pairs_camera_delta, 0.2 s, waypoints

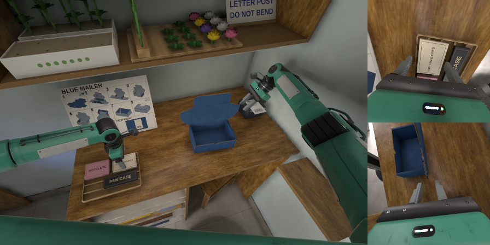R 314 -88 844, -53 62 57, -19 -75 64, 33. L -285 163 760, 0 65 76, 27 73 -63, 87. Base. Camera 745, 0 -65 -76

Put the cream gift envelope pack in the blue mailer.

R: position x=+0 y=+0 z=+0 | L: position x=-1 y=+11 z=+6 rotation rx=-0.1 ry=-0.3 rz=-0.4 | base forward=+0 left=+0 turn_left=+0.0
